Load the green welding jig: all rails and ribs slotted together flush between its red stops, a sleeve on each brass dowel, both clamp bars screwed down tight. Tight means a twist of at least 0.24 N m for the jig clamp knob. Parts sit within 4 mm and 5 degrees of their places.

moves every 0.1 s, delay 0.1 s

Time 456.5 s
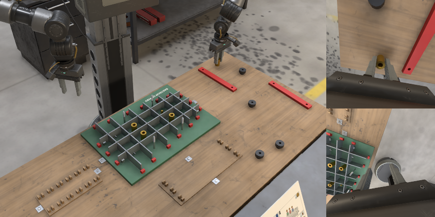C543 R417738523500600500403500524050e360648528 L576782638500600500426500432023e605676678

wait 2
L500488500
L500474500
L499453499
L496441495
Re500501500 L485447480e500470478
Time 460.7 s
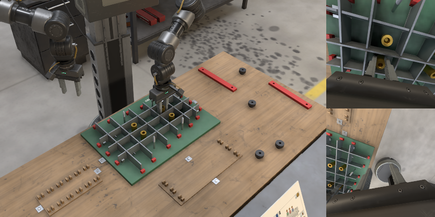C543 R417738523500600500403500524050e360648528 L505778541500600500426500432023e532680588

hold
hold
L500501501500500500510
L500501501500500500509
hold
hold
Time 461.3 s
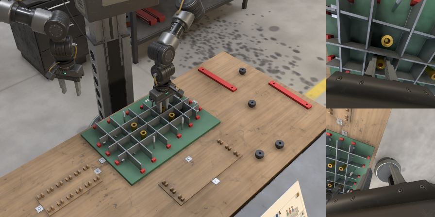C543 R417738523500600500403500524050e360648528 L505778541500600500426500432031e532680588

hold
hold
L500493500
L500482500
L502464501
L505447504
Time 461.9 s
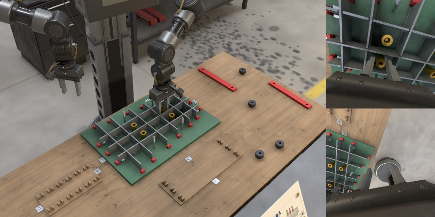C543 R417738523500600500403500524050e360648528 L505774541500600500426500432032e534675588

L517447513500500500514e532458507
L535465527
L551484538501500500500
L557496543
L558499544
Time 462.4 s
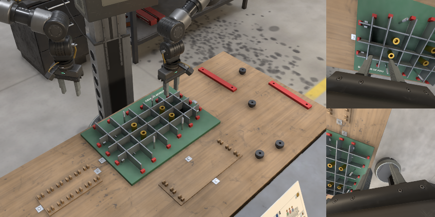C543 R417738523500600500403500524050e360648528 L520756552500600499426500432046e558662597

L556500544
L556500544501501500500e552493543
L556500544
L557500544
L557500544
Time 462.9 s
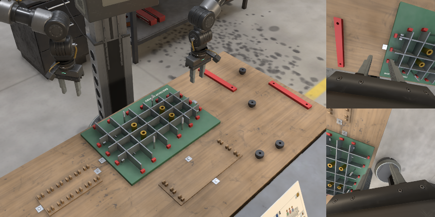C543 R417738523500600500403500524050e360648528 L548756574500600500426500433046e584660620

L555500543
L553500541e532496554
L546503536e523497545
L537508529
L525512520
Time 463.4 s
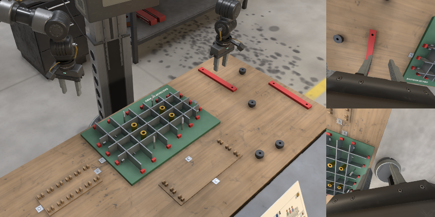C543 R417738523500600500403500524050e360648528 L574757594500600500426500433046e598659644

L514514510
L506511503
L501505500
hold
hold
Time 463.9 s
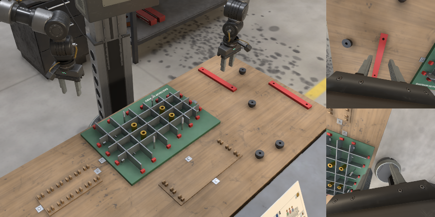C543 R417738523500600500403500524050e360648528 L579762598500600500426500433046e599662647

hold
hold
L496510504
L491522510
L486534516
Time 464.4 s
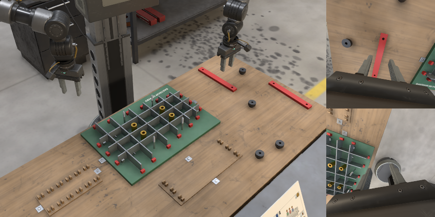C543 R417738523500600500403500524050e360648528 L578764599500600500426500433046e599665647

L484540519
L485541517
L488535513e498522499
L493526507e498515498
L497517503
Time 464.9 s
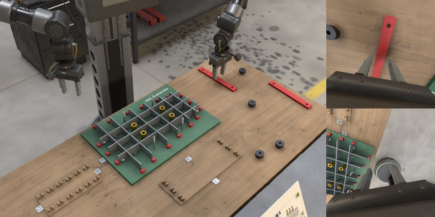C543 R417738523500600500403500524050e360648528 L572782606500600501426500433046e599676646

L500509501
hold
hold
L500499500499499500460
L500499500499499500460
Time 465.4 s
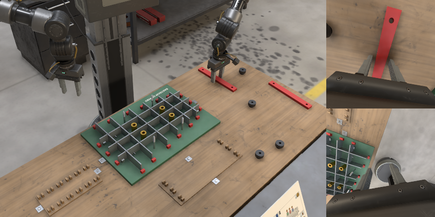C543 R417738523500600500403500524050e360648528 L571786607500600500426500433046e598678646

L500500500500500500460
L500500500500500500460
hold
L500500500500500500500
hold
hold
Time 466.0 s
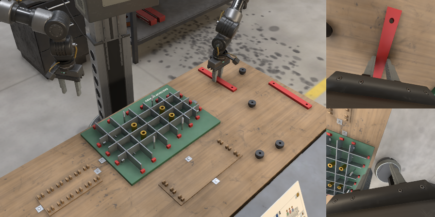C543 R417738523500600500403500524050e360648528 L571786607500600500426500433028e599678646

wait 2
L500489500
L500475500
L500455499
L497439498
L490437490e499457496
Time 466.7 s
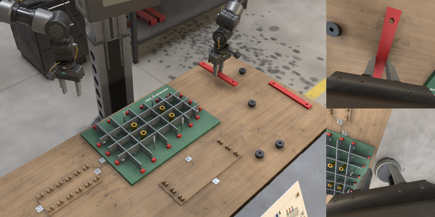C543 R417738523500600500403500524050e360648528 L571771607500600500426500432028e600669649

L482445480
L470465465
L460485454
L454497447
L454499448
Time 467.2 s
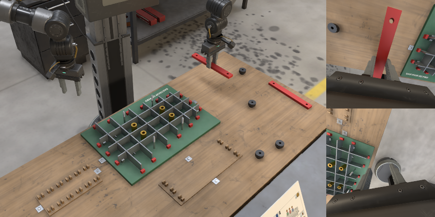C543 R417738523500600500403500524050e360648528 L556756589500600500426500432028e591659630

L455498449e459501446
L455497450e458500451
L455497450e454501454
L455497449e451503457
L455498449e448503460
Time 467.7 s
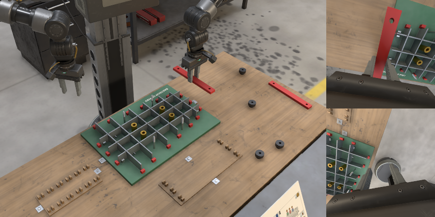C543 R417738523500600500403500524050e360648529 L534756564500600501426500432028e569661605

L455497449e444501463
L456498451
L460499455
L467504463
L477510473
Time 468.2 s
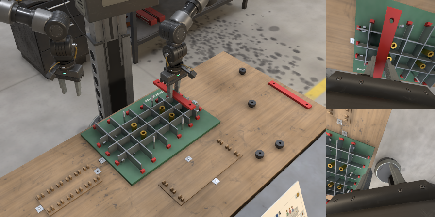C543 R417738523500600500403500524050e360648528 L513757540500600501426500433028e540664589

L488512485
L496511494
hold
hold
L501498501
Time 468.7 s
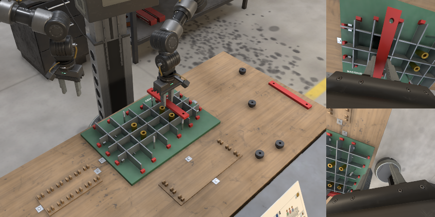C543 R417738523500600500403500524050e360648528 L510762536500600500426500433028e533668587

hold
hold
L499503500
L499508500
L499510500
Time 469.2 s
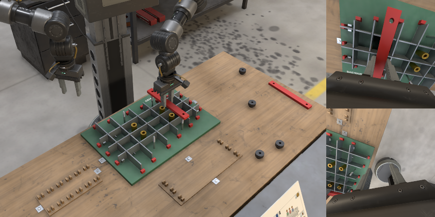C543 R417738523500600500403500524050e360648528 L509764536500600500426500433028e532670587

L500509500
L500511500
L500514500
L500513500
L501509500
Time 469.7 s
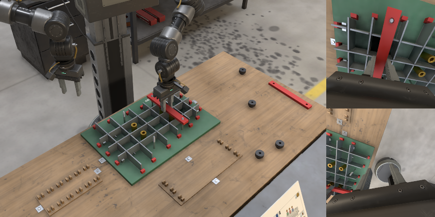C543 R417738523500600500403500524050e360648528 L509771535500600500426500433028e530675587

L501505501
hold
L500499500
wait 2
L500501500500500500512
hold
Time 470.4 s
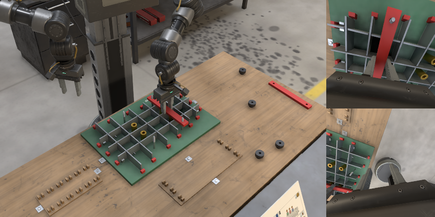C543 R417738523500600500403500524050e360648528 L509772536500600500426500433028e530676587

hold
hold
L500493500
L500481501
L500469501
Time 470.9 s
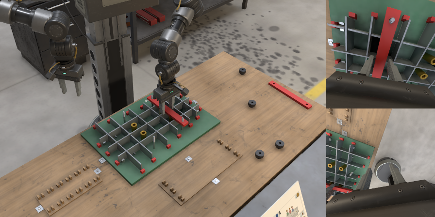C543 R417738523500600500403500524050e360648528 L509769535500600500426500433040e531674587

L500463501
L500465500
L500475500
L500486500
hold
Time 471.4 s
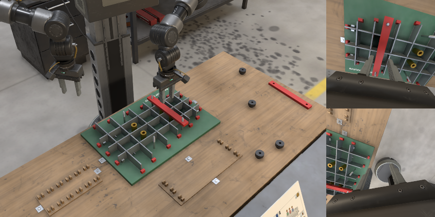C543 R417738523500600500403500524050e360648528 L509755536500600500426500433040e534664587

hold
hold
B501500499
B506500492
B516500480
B528499464
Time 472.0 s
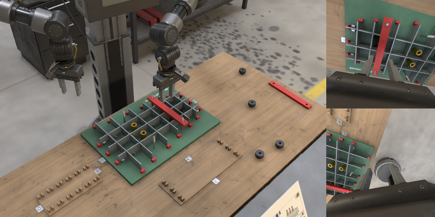C543 R415738522500600500403500526050e358648528 L508755534500600500425500434040e533664583

R499502497 B539498451
L499502496 B548497440
L498501497 B555497433
B559496428
B561496424
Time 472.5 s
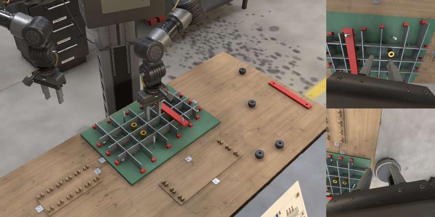C543 R397738510500600500411500545050e341648528 L491755502500600500413500450040e524664542

R499500500 B559496426
B555496432
B547497441
B539498452
B528499466
